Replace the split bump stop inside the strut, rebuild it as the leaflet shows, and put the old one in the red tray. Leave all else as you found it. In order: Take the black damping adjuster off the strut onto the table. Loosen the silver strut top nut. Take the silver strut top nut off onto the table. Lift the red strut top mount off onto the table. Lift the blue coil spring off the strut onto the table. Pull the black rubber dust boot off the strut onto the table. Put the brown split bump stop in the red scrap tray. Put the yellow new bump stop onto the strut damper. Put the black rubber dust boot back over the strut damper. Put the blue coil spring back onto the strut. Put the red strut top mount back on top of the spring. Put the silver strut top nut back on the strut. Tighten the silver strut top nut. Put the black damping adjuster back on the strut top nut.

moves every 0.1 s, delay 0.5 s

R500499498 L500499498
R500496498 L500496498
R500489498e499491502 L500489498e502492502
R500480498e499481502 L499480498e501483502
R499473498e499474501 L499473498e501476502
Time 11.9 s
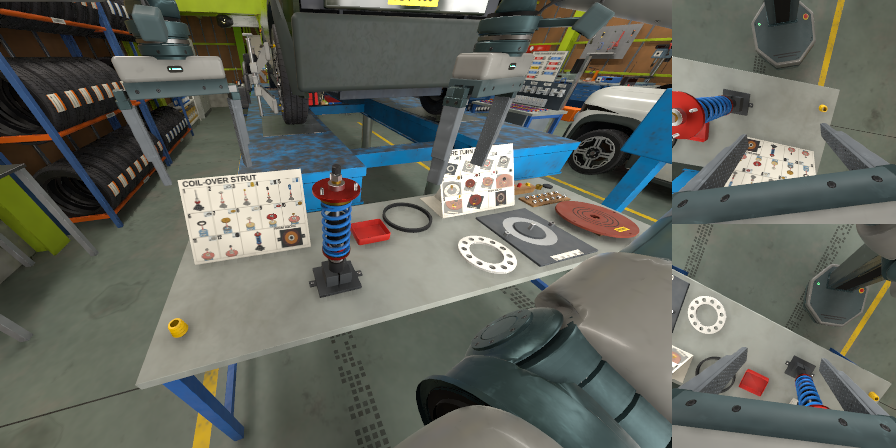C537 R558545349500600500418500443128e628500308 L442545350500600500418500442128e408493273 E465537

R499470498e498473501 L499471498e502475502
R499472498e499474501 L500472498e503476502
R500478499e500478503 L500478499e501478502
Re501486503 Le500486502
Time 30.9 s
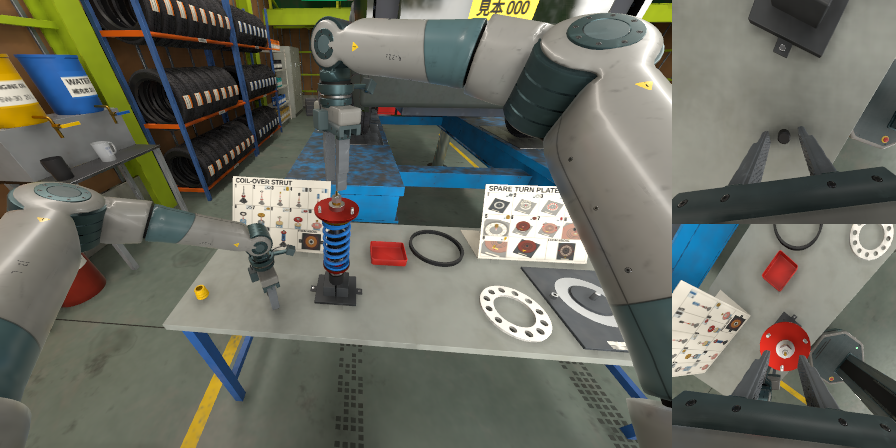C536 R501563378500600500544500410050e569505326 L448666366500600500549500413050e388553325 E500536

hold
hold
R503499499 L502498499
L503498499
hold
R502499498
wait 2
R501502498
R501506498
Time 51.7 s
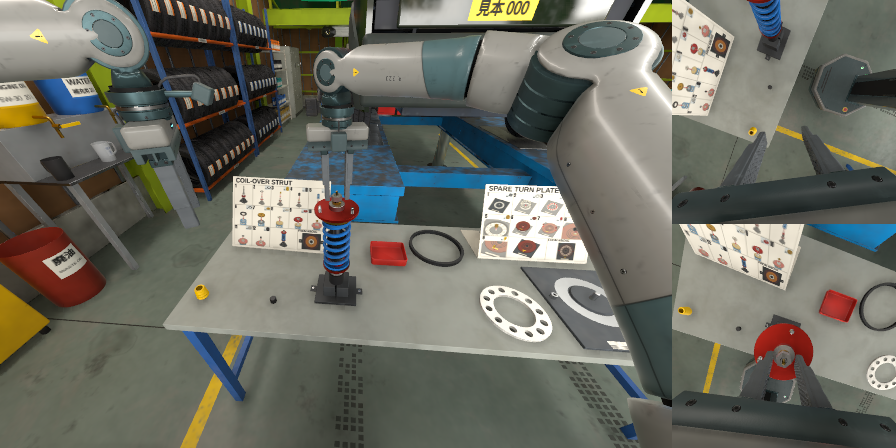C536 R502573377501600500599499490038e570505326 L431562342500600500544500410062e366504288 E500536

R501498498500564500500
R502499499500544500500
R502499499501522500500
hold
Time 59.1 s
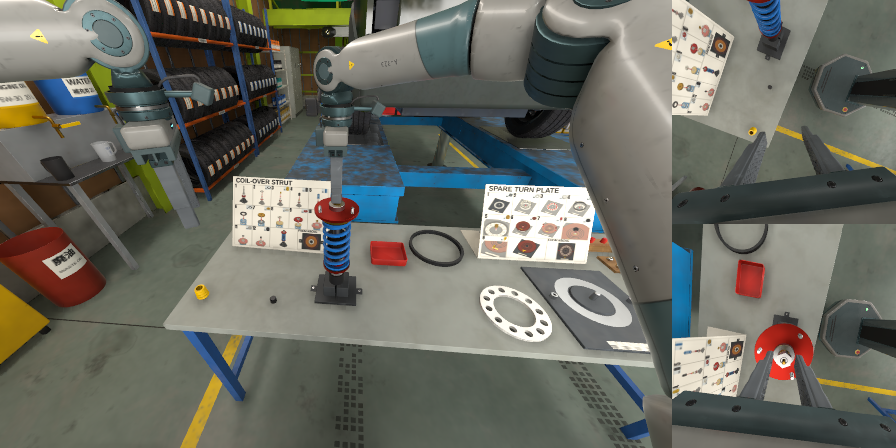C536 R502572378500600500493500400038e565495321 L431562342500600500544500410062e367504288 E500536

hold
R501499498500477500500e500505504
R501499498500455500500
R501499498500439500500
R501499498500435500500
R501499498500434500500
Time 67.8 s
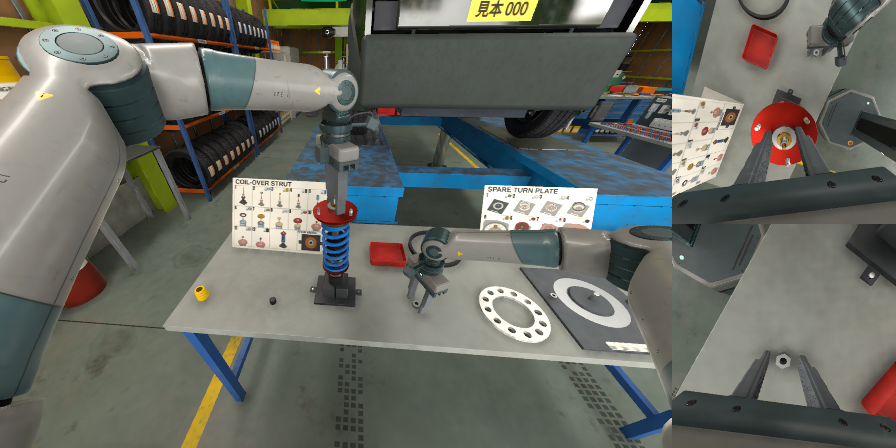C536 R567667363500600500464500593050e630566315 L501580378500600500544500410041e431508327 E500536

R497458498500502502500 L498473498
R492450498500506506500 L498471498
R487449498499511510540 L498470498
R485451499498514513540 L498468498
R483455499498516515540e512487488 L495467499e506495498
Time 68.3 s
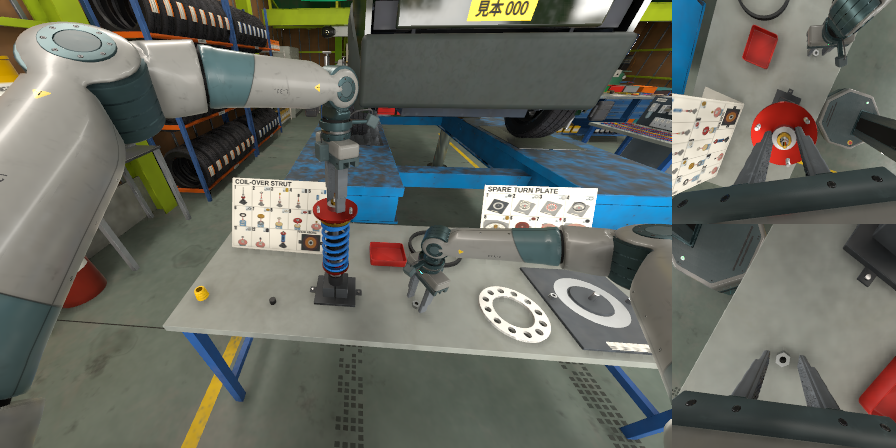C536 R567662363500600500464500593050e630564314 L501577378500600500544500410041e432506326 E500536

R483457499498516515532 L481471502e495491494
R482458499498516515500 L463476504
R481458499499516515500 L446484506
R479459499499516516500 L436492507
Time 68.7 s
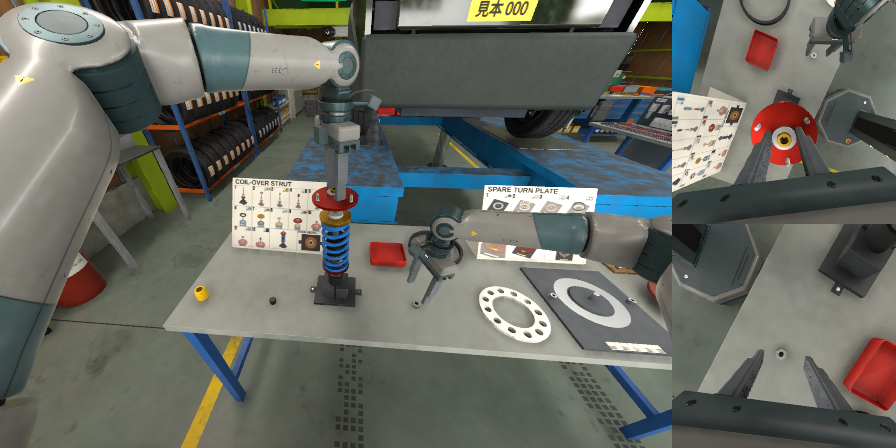C536 R565647363492600500473498596086e634559311 L501569378500600500544500410041e433504325 E500536

R477462500500516516500 L432497508
R475466501501516516500 L432499508
R471470501502516515500 L433499508e460507491
R468474500502516515500 L433501507e462508491
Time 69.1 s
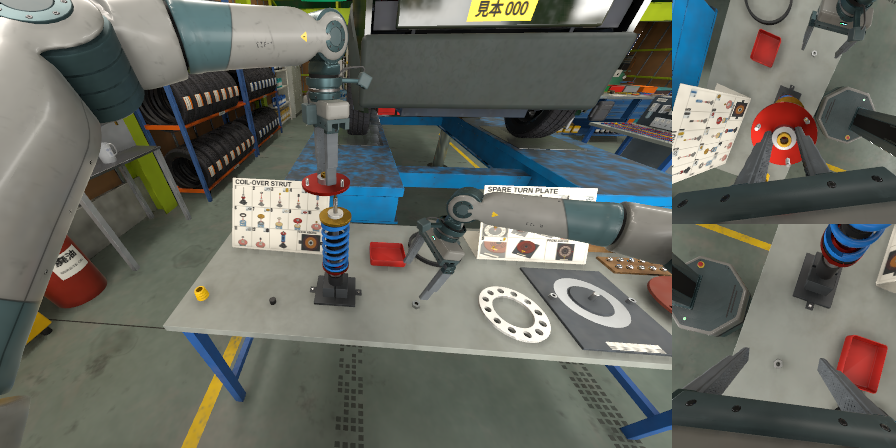C536 R558630363472596502496497600122e640553305 L490559379500600500544500410041e426499322 E500536

R464478500503516515500 L433505507e463511491
R461481501505516515500 L434513507e464516493
R458484502506516515500 L439525507e466520495
R457487502506515515500 L446536507e468523497
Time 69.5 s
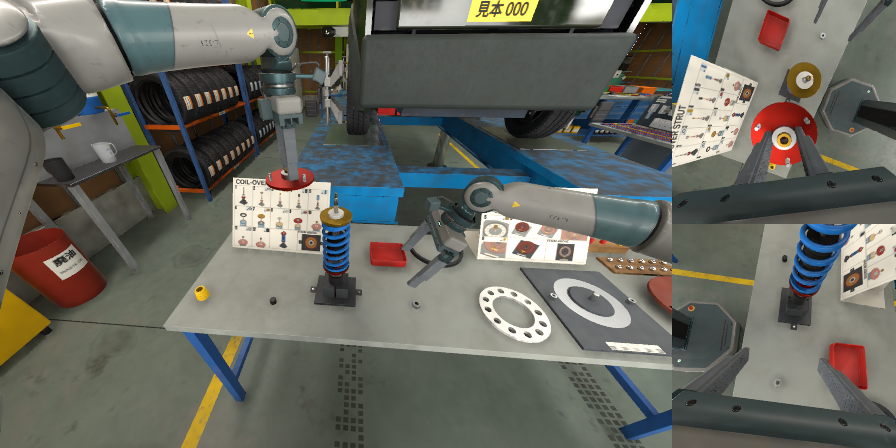C536 R551619363457590509514497599122e643553301 L470559382500600500544500410041e414501320 E500536

R456488502506515515500 L457547505e472526499
R455488502506515514500 L467555503e476529502
R457489505505513513500 L479560501e482531504
R460492508504510510500 L487563500e486532506
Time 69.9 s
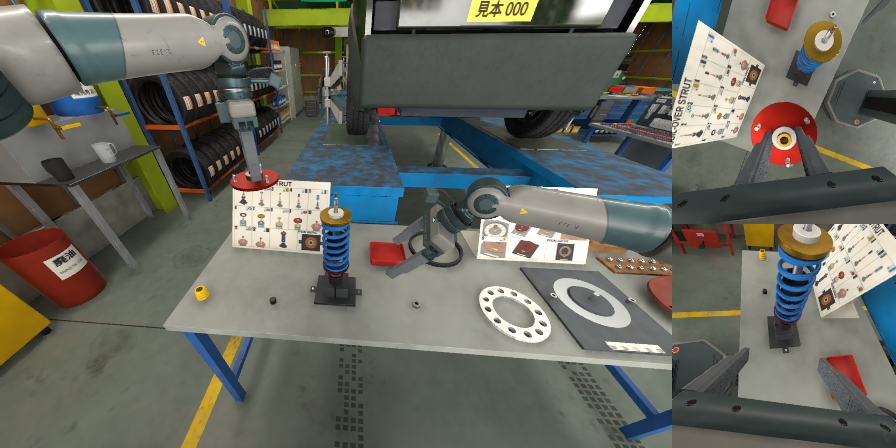C536 R537611364444579525536497593122e645553300 L444563386500600500544500410041e396506315 E500536

R465495513503507507500 L492564500e491532508
R468497516 L494565500e493532509
R471500517 L495565499e495532509
R472500518 L495565499e497532509
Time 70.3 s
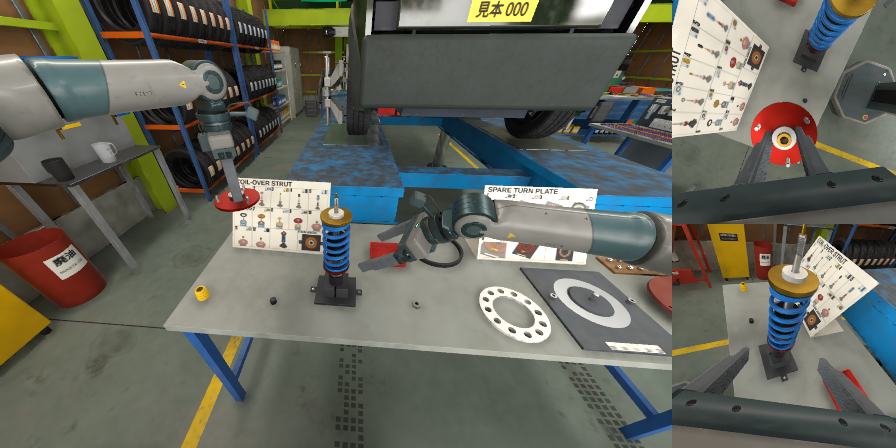C536 R521607366438567540553498585122e641557304 L431583388500600500544500410041e386516315 E500536

R473501518 L495565498e499534510
R473500518 L495565499e501534510
R477500515 L496565499e502536510
R483500511 L496565499e504537510
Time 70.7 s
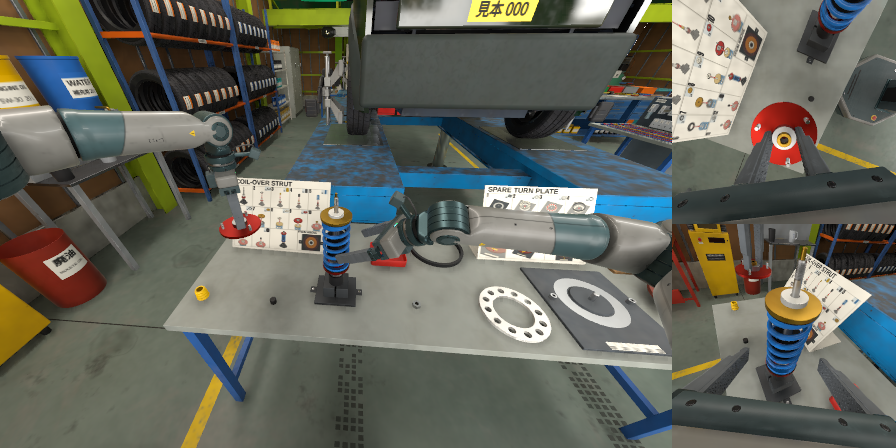C536 R511607370437562546558500581122e635561311 L428604388500600500544500410041e383524316 E500536

R491500506 L496564499e506537510
R496499502500500501460 L496560499e507535509
R500498500500501501460 L497550499e508530508
R501499499500500500460 L497539499
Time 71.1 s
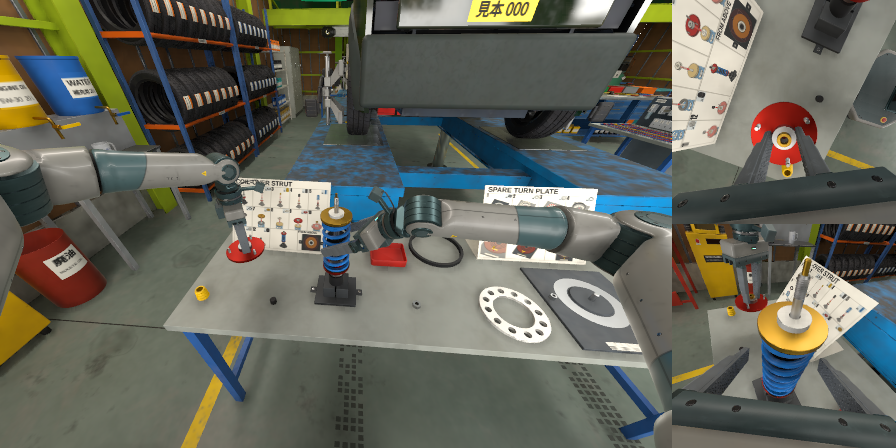C536 R500607378436562546558500581122e624562320 L427631388500600500544500410041e382538319 E500536

R501499498 L499528499
L500520499
L500516499
R500499498500500500474 L500512499
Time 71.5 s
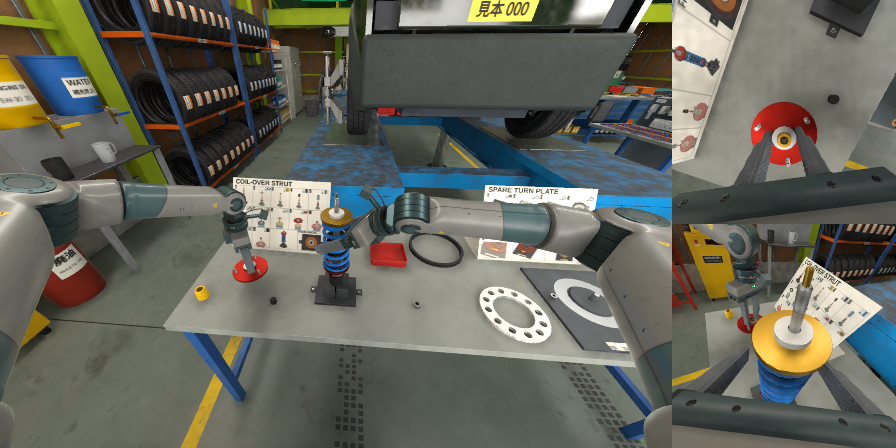C536 R497607380436562546558500581122e621562322 L425653388500600500544500410041e383550322 E500536

L501507499
L500503498500500500521
hold
hold
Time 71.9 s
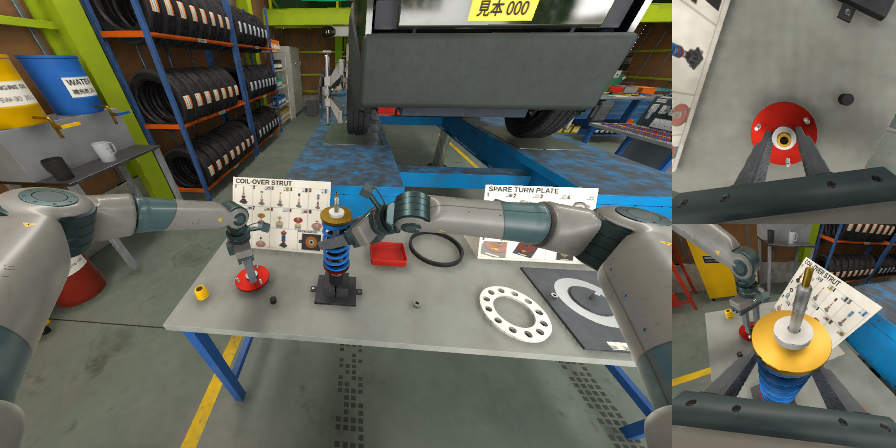C536 R497607380436562546558500581082e621561322 L424662388500600500544500410041e385555323 E500536

L500499499
hold
hold
hold
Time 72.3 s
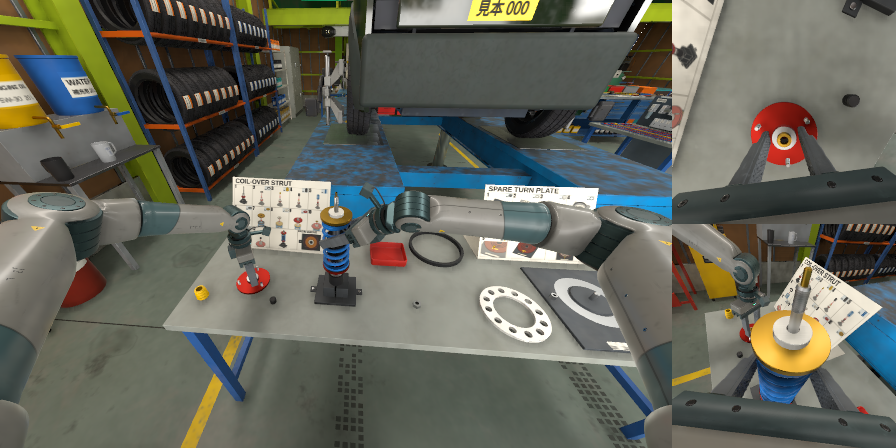C536 R497607380436562546558500581080e621562322 L424664388500600500544500410062e385557323 E500536

hold
L501499498
hold
L501498499
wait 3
R500493498 L500493499
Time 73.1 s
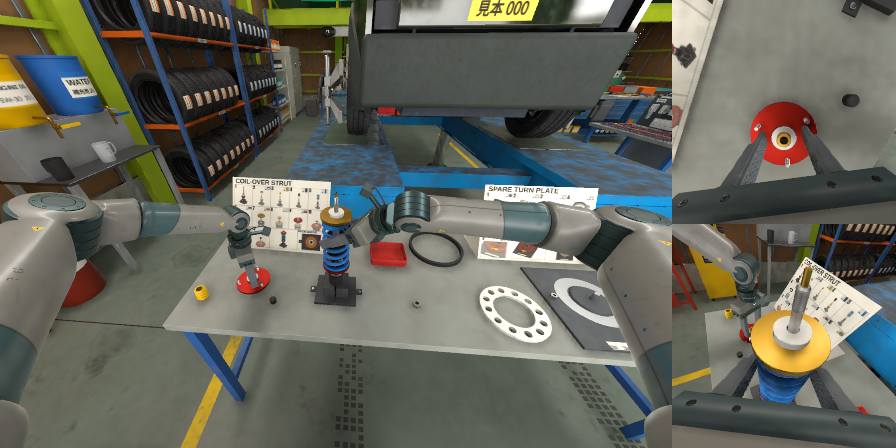C536 R497607380436562546558500581080e621561322 L425664388500600500544500410062e385557323 E500536

R500487498 L500485498
R499478498 L501471498
R499469498e500482501 L503457497501500498500
R499466497 L510446495503499495500
R501464497 L517440492505498491528
R501465498e501479499 L524439491506497488500
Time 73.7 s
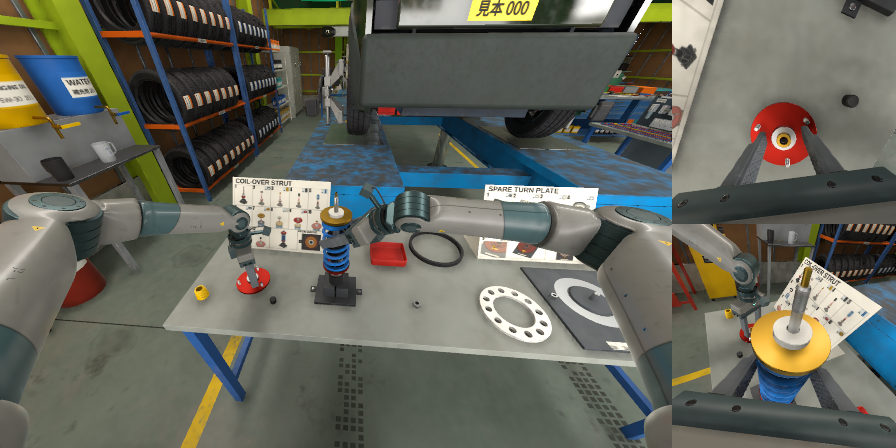C536 R498607380437563546558500581080e621561322 L425663388500600500544500410062e385555323 E500536

R501463498e500479499 L529439490507497486500
R501456499e499477499 L534441488508496485500e479480479
R501448498e498473499 L539445486508496484500e481484480
R501441498e497468498 L546453482509496483500e484488483
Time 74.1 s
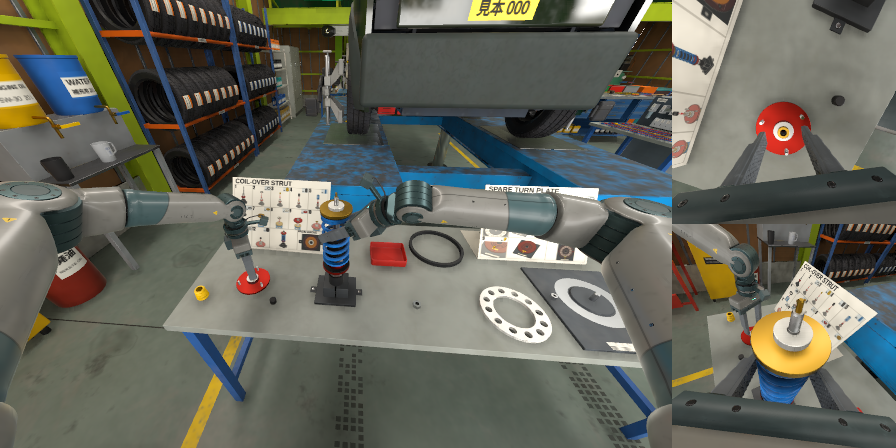C536 R497599379437563545558500581080e621555322 L427649387504600502545500411062e379547319 E500536

R500438498e496467497 L552462479509496483500e487494487
R500437498e495468497 L558473476509496483500e493497492
R500437498e494470497 L562481476509496484500
R501437499e494470496 L563486475509496485500
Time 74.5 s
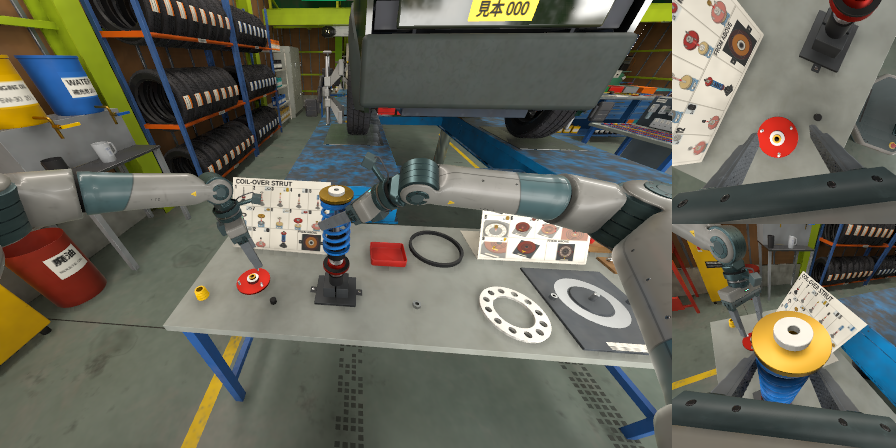C536 R497586379437563545558500581080e621547321 L437628384520597512549501413090e371539311 E500536

R502438498e493471496 L563488475509497485500
R505438497e495472494 L561489477509497486500
R510442493e500477492 L558490482508498487500
R526455487501501501500e516486484 L550492491506498490500
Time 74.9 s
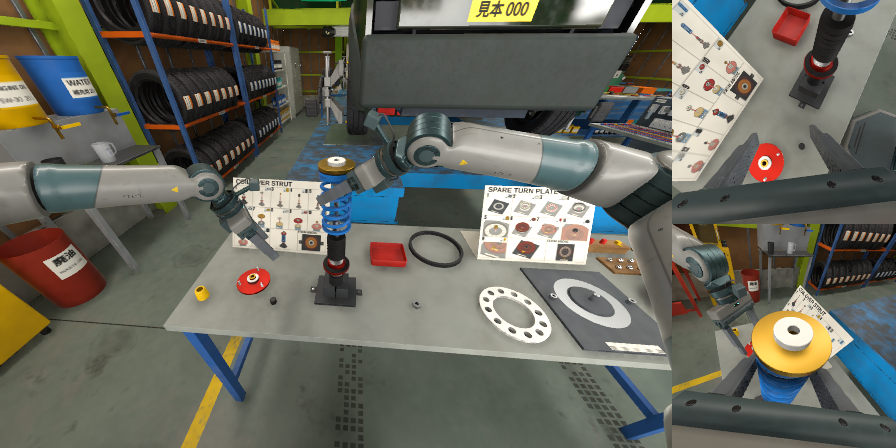C536 R497566379437563545558500581080e619535320 L456616378537589525554501416090e367536307 E500536

R544471480e533498475 L542495500
R558486475e545508468 L535498508502499497500
R563495472e549515464 L532499514
R561507473e548519462 L530500517
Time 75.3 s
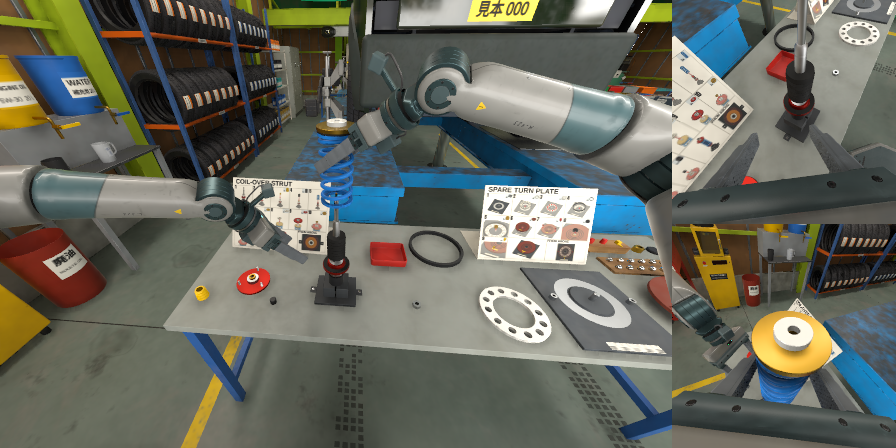C536 R498545379437563545558500581080e617524318 L477612370550579536558501418090e371537310 E500536

R555519475 L527500518
R544535479 L522501515
R532548484500501500500 L516500511
R520558489 L509500506
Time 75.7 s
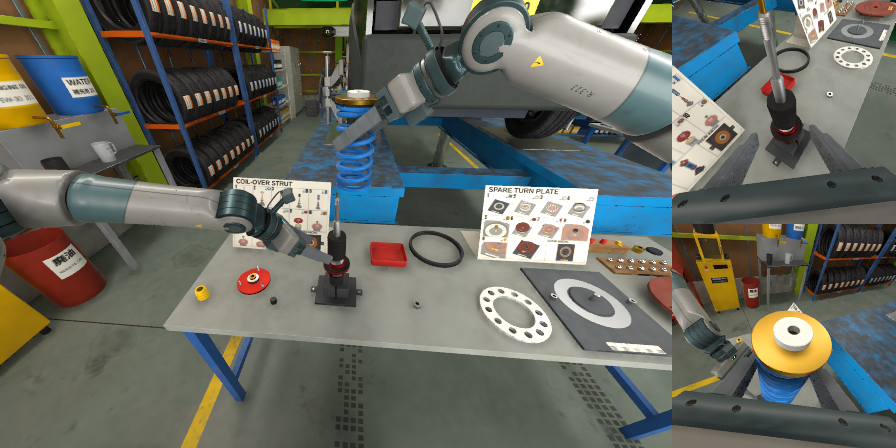C536 R513536373437562546559500581080e631525308 L492611371555574540559500419090e379539317 E500536

R510562493e516532487 L503499502500500499460
R504563495e511531492 L500499499500500499460
R502563496e509528493 L498498499500500499460
R503563496e507530494
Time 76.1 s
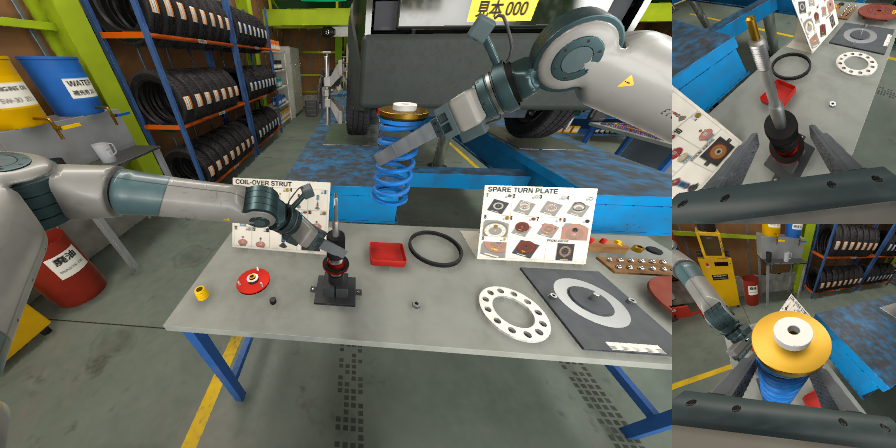C536 R531545365436562546559500581080e645534295 L501611377555573540559500419090e387540323 E500536

R504563496e505530495
R503563496e504528496
R503563496e503528497 L500498498501500500493e501500501
R502563496e501529497 Le501502501
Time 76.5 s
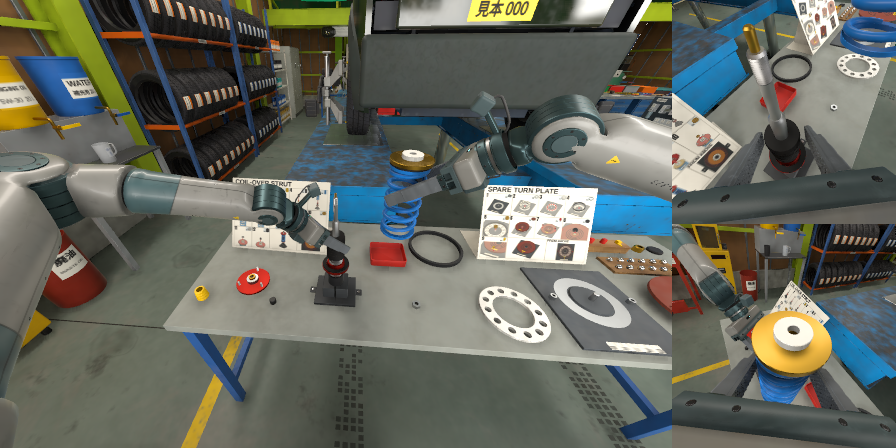C536 R535568364437562547560500580080e650546291 L503611379555573540559500419054e388540324 E500536

R502563496e500529498 L499499498500500500504
R503564496500501500500e499530498
R503563496e497531499
R503561495e496531499
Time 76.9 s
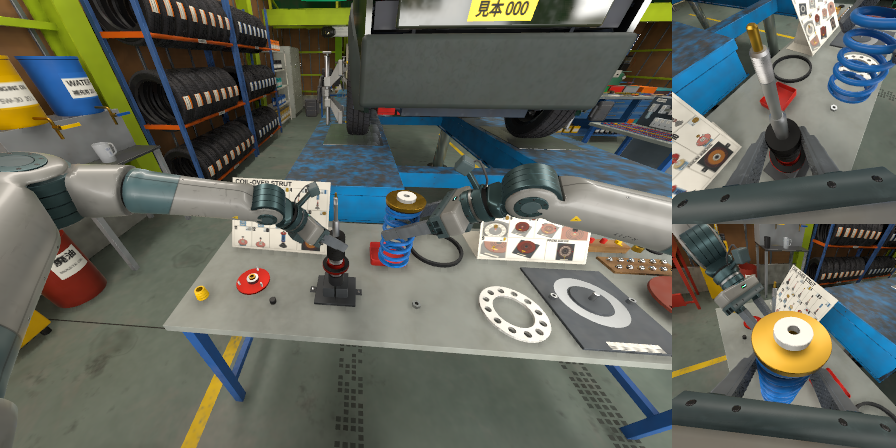C536 R536591364437562547560500580080e652556289 L503611379555573540559499419054e387540324 E500536

R502556496e495529500
R501545496e495523501
R500533496e495517502
R500523497e496514501
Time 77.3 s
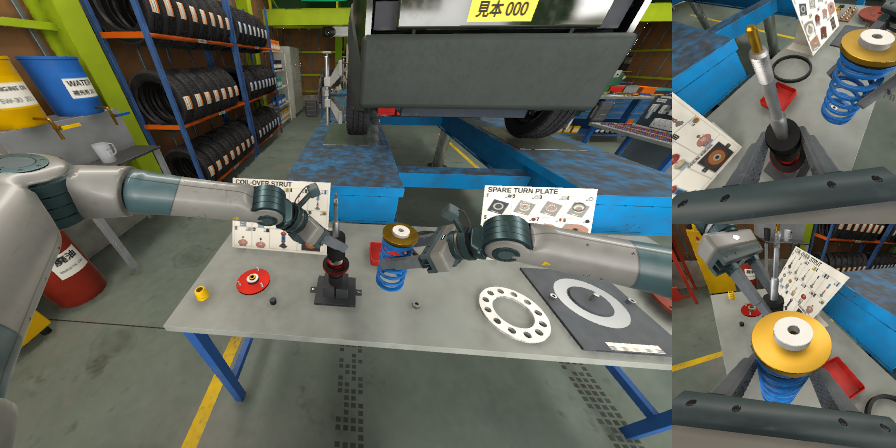C536 R538616363437562548560500580080e653568287 L503612379555573540559500419054e388541324 E500536

R500517497e496509502
R500514498
R500510498
R499506498
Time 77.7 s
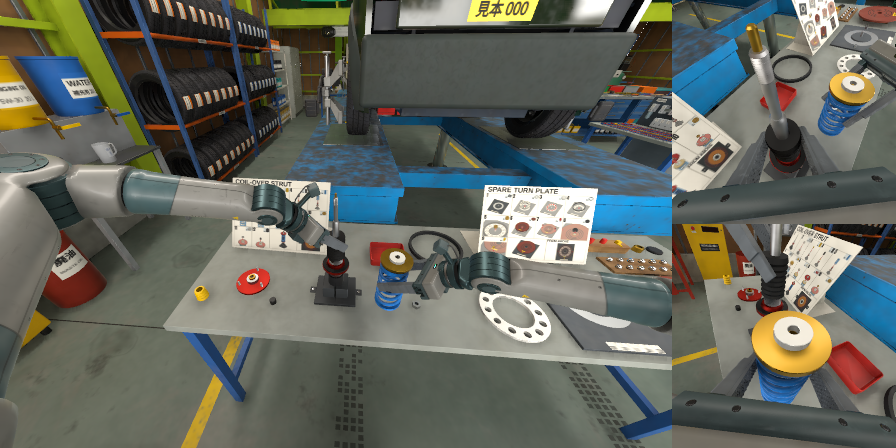C536 R538635363437562548560500580080e652576287 L503611379555573540559500419054e388540324 E500536

R498502498500500500540
R499502498500500500540
R499502498500500500533
hold
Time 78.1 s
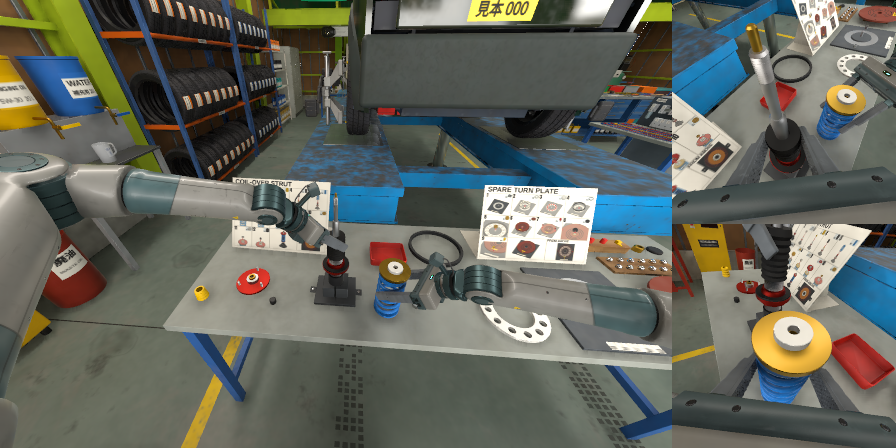C536 R539643363437562547560500580080e651580287 L503611379555573540559500419054e388540324 E500536

hold
hold
hold
hold
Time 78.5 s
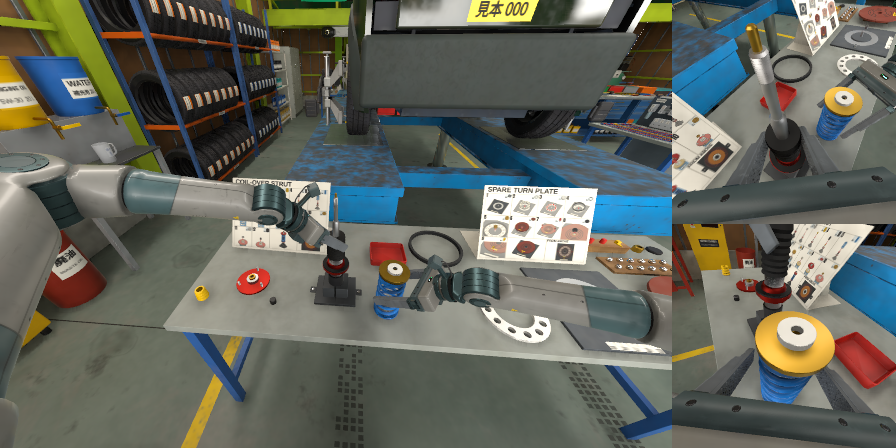C536 R538644363437562547560500580122e651580287 L503611379555573540559500419054e388540324 E500536

R501494498 L499493498
R502487496 L499487498
R505473494 L499480498
R508460492 L499475498
R511449491e512469489 L499466498
R511442489e511467488 L499455498
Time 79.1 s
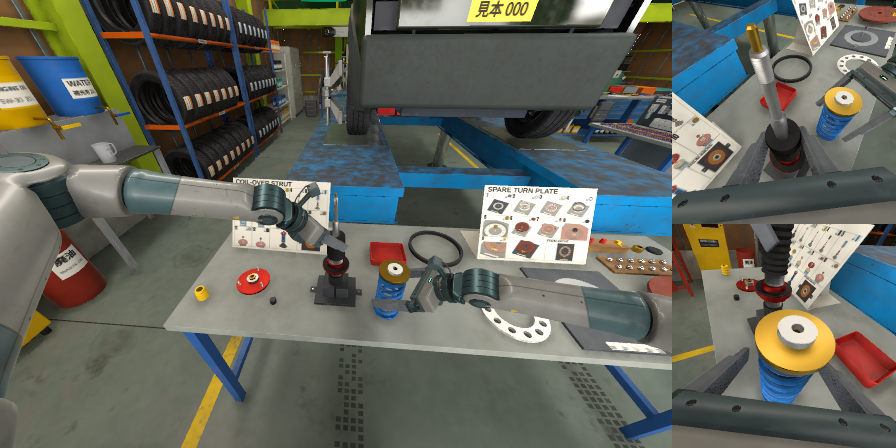C536 R538644363437562547560500580122e651580287 L503611379555573540559500419054e388540324 E500536

R508438489500500499500e511465489 L499446498
R502440491499500498500 L499441498e503467491
R483455499498499497500 L499439499e502468490
R462473509496499495460 L500439500e503470491
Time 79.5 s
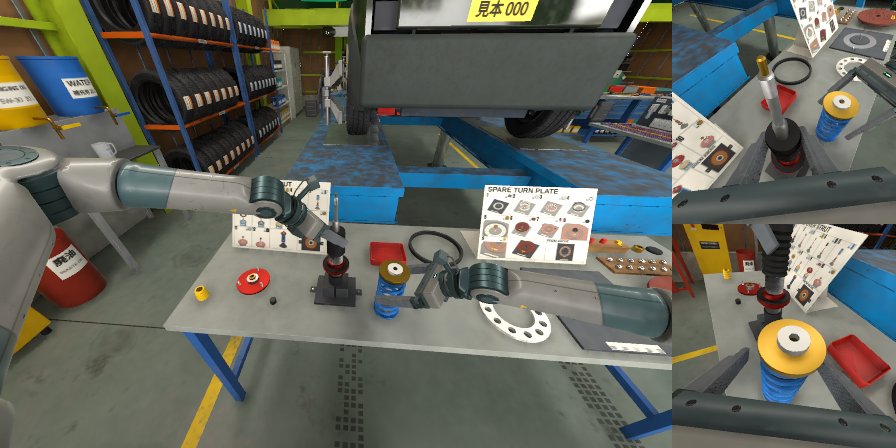C536 R541635361437562547560500580122e654573283 L503605379555573540559499419054e387535323 E500536

R446489516495499493460 L499440500e504473491
R441495519495499493462 L498440500
R445498518496499494500 L497439499
R452498516497500495500 L493441498
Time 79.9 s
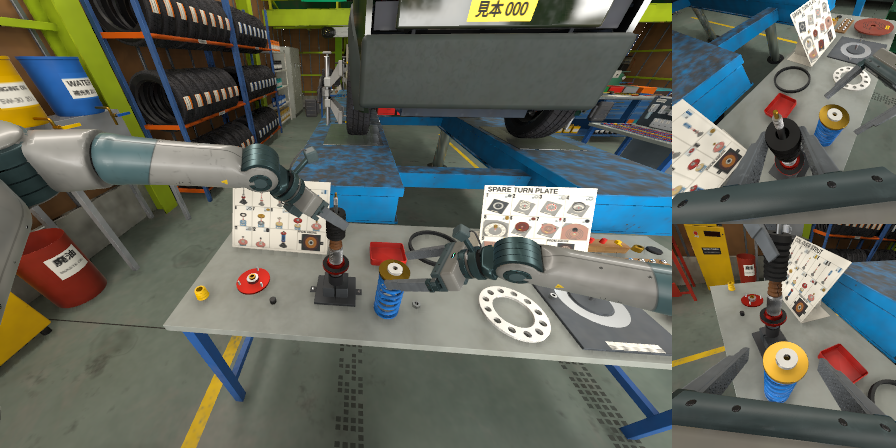C536 R543614358438563547560499580122e656562283 L503586379555573540559500419054e387524320 E500536

R461499515498500497500 L477454502501499500500
R467500515499500498500 L458471506501498500500
R470501517 L442490510500497500500e467510481
R471501518 L435503512500496500500
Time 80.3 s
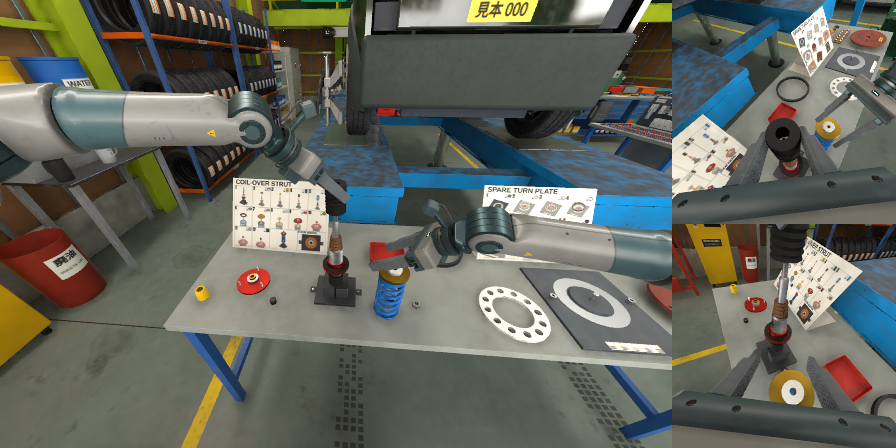C536 R526610364442570542559500581066e641560304 L503565379555573540559499419054e388515315 E500536

R472501519 L436517512500495500500
R474501518e473499519 L441529510500495500500
R479500515e477499516 L454542508500495500500e471528486
R484500511 L466553506500495501500e478527491
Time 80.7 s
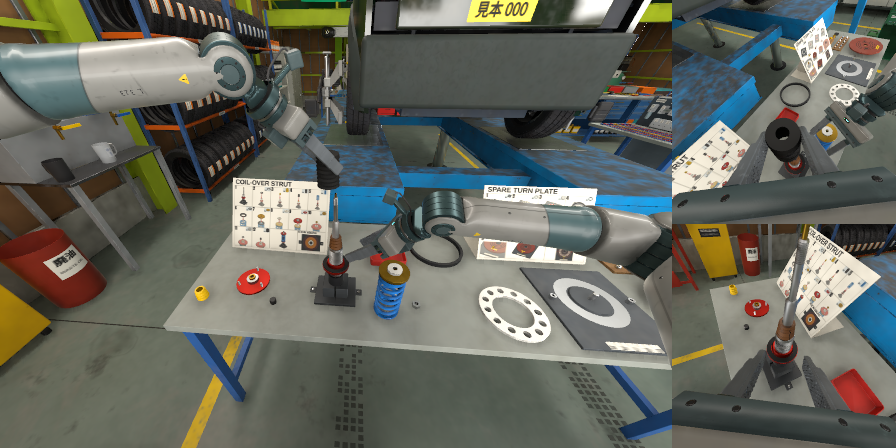C536 R512610370445573540559500581066e628559317 L493550381555573541560500420054e381513310 E500536

R491499506 L481561503500495501500e486526498
R497500502500500500465 L490566501500496501500e491527502
L496567500500496500500e495527505
L497567499500496500500e498527507
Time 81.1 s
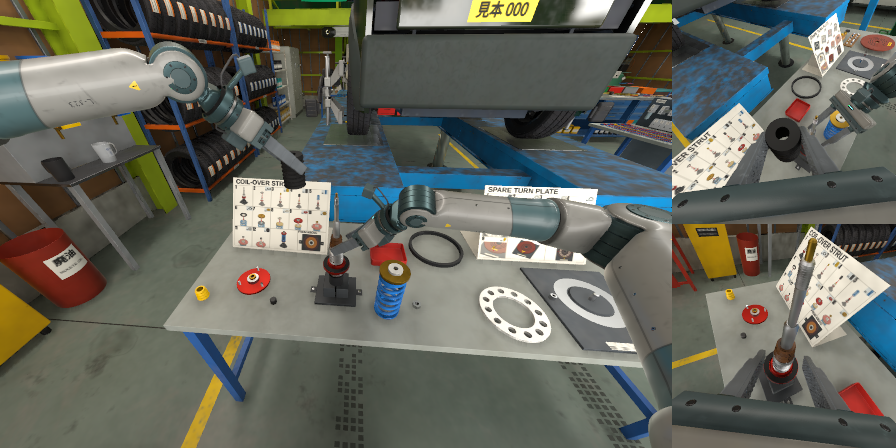C536 R503610376445574540559500581066e619559323 L471557385553573544564500424054e369522303 E500536

L497567499500496500500
L497567499500496500500
R500499499500500500493 L497567500500496500500
R500499499500500500504 L497567500500496500500e503536510
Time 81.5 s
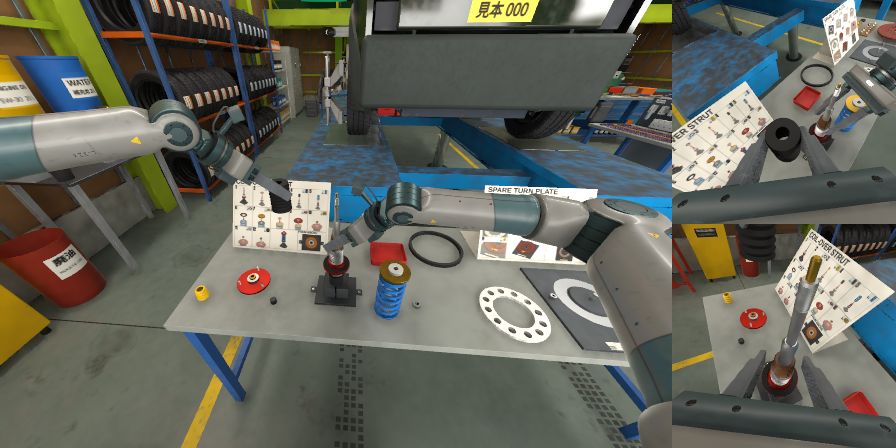C536 R499611379445574540559500581037e617559325 L464579387550573547569500427054e364531302 E500536

L497568500500496500500e503537509
L498567499501496500500e505538509
L498567499501496500500
L497565499500496500500
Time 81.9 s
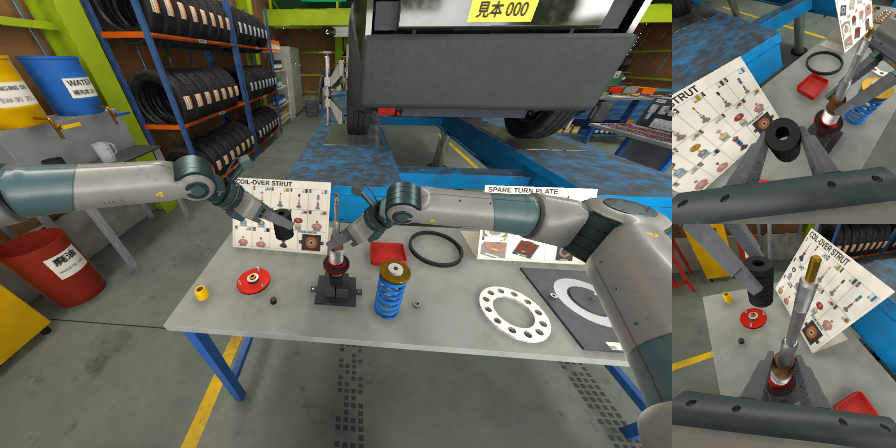C536 R499611379445574540559500581036e617559325 L463604387547573549572500431054e363542304 E500536

L497558500500497500500
L498547500500497500500e506534503
L499535499e506524503
L500525499e505519502
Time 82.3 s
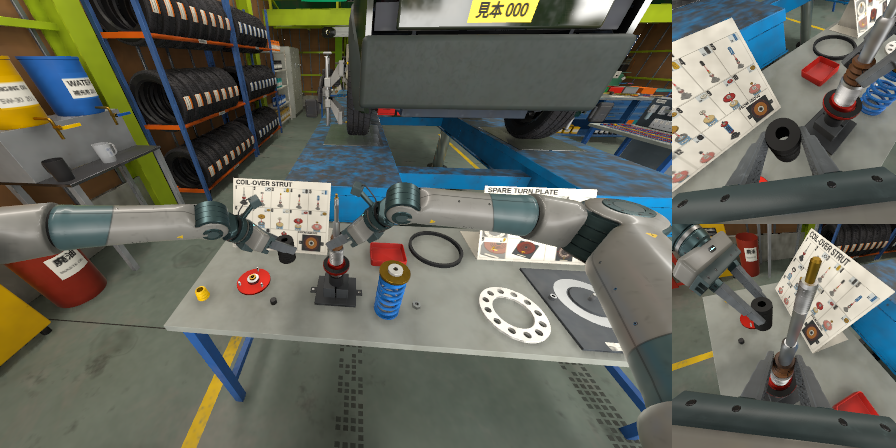C536 R499611379445574540559500581036e617560325 L462629387545573551575500434054e365556307 E500536

L500518498e505515502
L501514499e504511502
L500509499e503506502
L500504499501500500536e503504502
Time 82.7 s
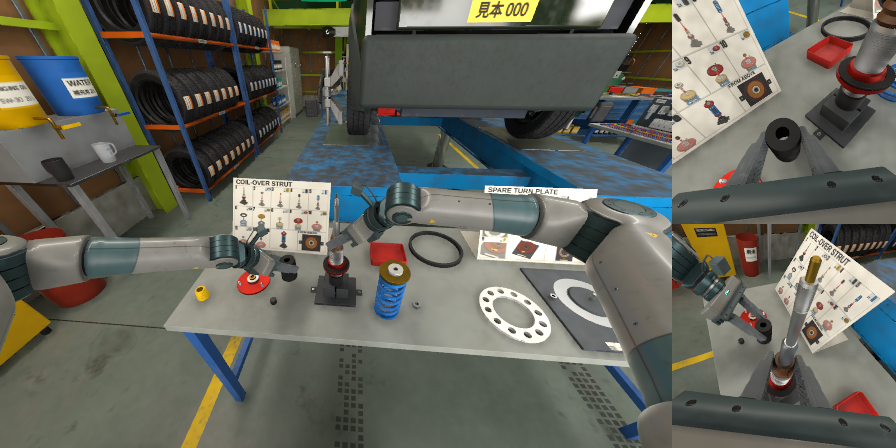C536 R499611379445574540559500581036e617559325 L461649388543573553578500437054e366569308 E500536

hold
hold
hold
hold
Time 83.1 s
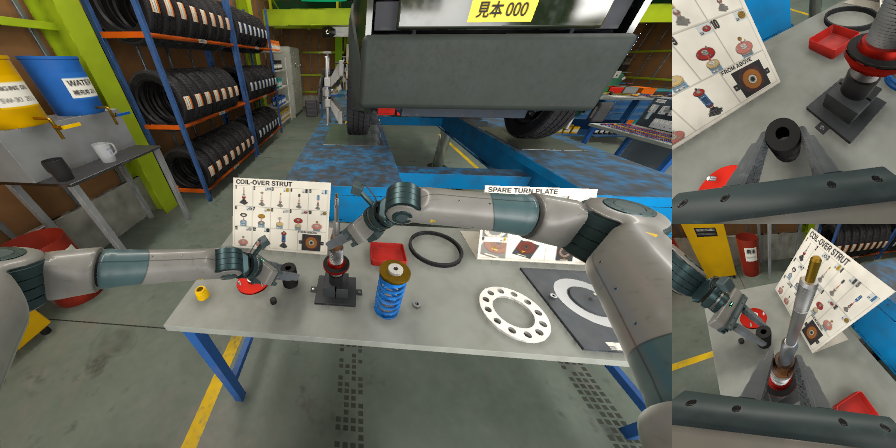C536 R499611379445574540559500581036e617559325 L461656388543573553578500438054e367573308 E500536

hold
hold
R501499499
R502499498
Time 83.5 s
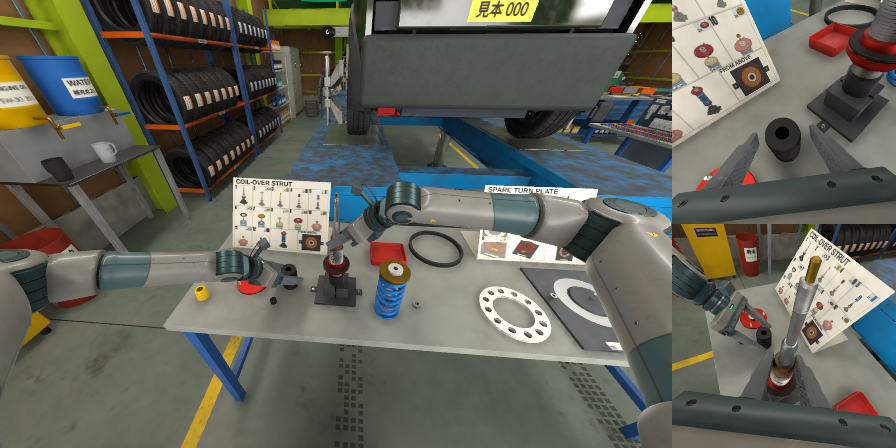C536 R499611379445574540559500581036e617559325 L461656387543573553578500438090e367573308 E500536

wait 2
R501494498 L500491498
R501488498 L498480496
R501481498 L495463494
R501477498 L489452490500499500500e487467491
R501468498 L474456487500496500500
R501459498 L456470485500492500480
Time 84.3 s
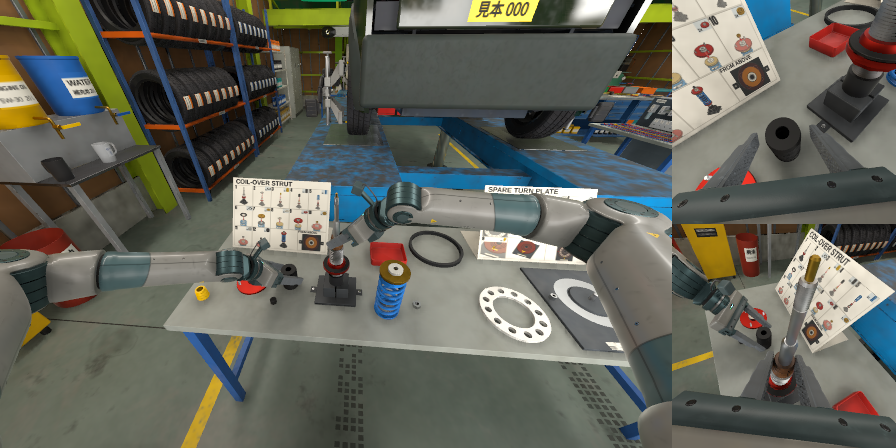C536 R499611379445574540559500581036e617559325 L461656387543573553578500438090e367573308 E500536

R501449498e499471499 L442486483499490500500
R500444498e497468499 L436496483499489500500
R500440498e497467498 L434501484500488500500
R501441499e495468498 L433504484500487500500
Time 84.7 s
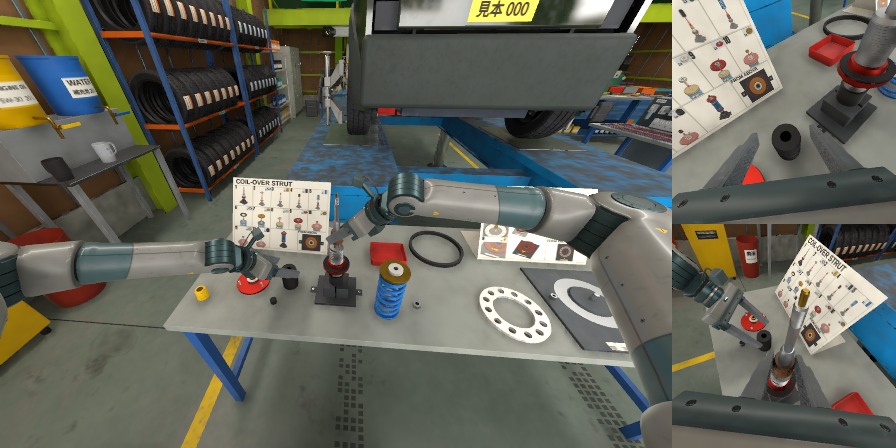C536 R499603379445574540559500581036e617555324 L456642385542573554579500439090e361564303 E500536

R501441499 L433506484500487500500
R502442501 L433508484500487500500
R510447507500501500500 L433511484500487501500e483501459
R521456516501503500500 L434513485500487501500e486498463
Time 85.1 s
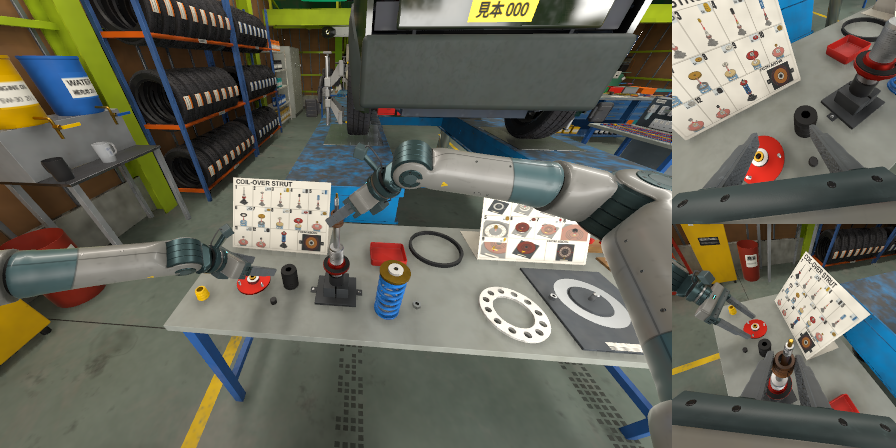C536 R499585379445574540559500581036e616544324 L435639379534573559587500450090e350562288 E500536

R535473527501505501500 L437516485500488500500
R546490536500506500500 L442517486500488500500
R552500541500506500500 L454515488500491500500
R553504543500506500500 L467511491500493501500
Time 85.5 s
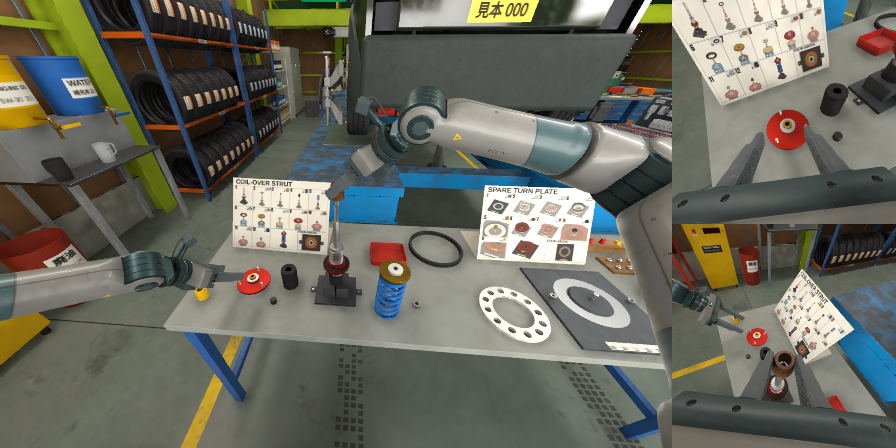C536 R500565380446574540559500581036e615533323 L410642374525573564593500464070e342563271 E500536

R553507542501507500500e514510493 L483506495
R553510541501508500500
R552516539501508500500 L499499499
R549525537501508500500
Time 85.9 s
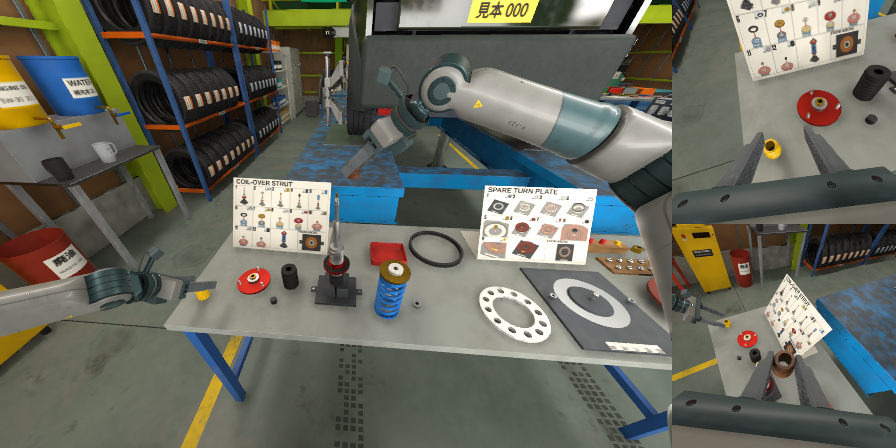C536 R514558392448574543564500577036e619533321 L389648369516573567598499478070e338563259 E500536

R543537534501508500500
R537545529501509500500
R529554522500509500500
R522558515500508500500
